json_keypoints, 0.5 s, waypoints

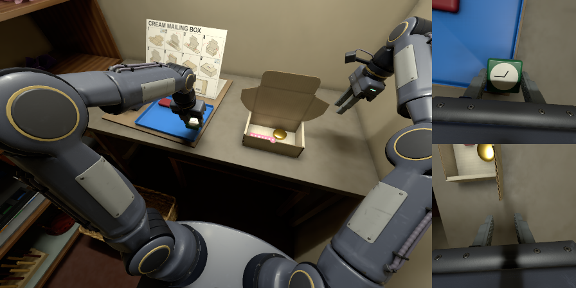R 604 -268 169, -1 19 -98, 100 -1 -1, 34. L 470 234 83, 24 0 -97, -2 -100 0, 54. Base. Head 16 52. Camera 45 21 546, 59 17 -79, 28 -96 0
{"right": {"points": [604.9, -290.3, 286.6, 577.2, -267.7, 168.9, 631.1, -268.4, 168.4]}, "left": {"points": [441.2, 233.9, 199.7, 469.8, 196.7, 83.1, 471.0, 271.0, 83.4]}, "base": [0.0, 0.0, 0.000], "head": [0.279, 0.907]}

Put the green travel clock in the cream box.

{"right": {"points": [605.1, -290.6, 286.4, 577.4, -268.0, 168.7, 631.3, -268.6, 168.2]}, "left": {"points": [466.4, 98.6, 223.5, 495.0, 63.9, 106.9, 496.1, 133.2, 107.2]}}
